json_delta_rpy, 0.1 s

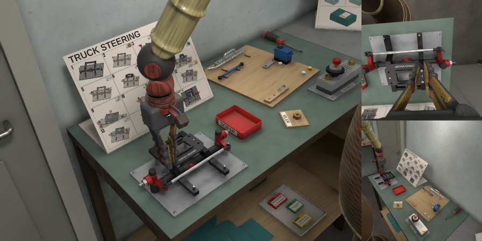R 436 443 957, 0 -1 -100, -6 100 -1, 13. Base. Camera -200 773 1621, 68 -40 -61, -55 -83 -7

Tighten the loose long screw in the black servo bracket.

{"arm": {"position": {"x": -0.1, "y": -1.0, "z": -0.1}, "rotation": {"roll": 0.2, "pitch": 0.2, "yaw": 4.9}, "grip": 0.06}}
